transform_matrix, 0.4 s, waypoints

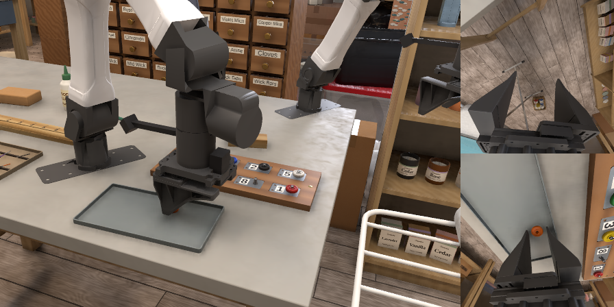R 287 -249 16, -1 0 -100, -50 87 1, 34. L 398 296 117, -4 3 -100, 8 100 3, 75. Camera 782 -509 388, -71 54 -45, 59 81 4
right matrix: -0.868 -0.496 -0.007 0.287 -0.496 0.868 0.004 -0.249 0.004 0.006 -1.000 0.016; gripper: 0.034
left matrix: -0.996 0.076 -0.037 0.398 0.075 0.997 0.033 0.296 0.040 0.030 -0.999 0.117; gripper: 0.075

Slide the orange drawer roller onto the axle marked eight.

right matrix: -0.869 -0.495 -0.012 0.286 -0.495 0.869 0.002 -0.249 0.009 0.008 -1.000 0.016; gripper: 0.016
left matrix: -0.996 0.077 -0.038 0.398 0.076 0.997 0.033 0.295 0.040 0.030 -0.999 0.117
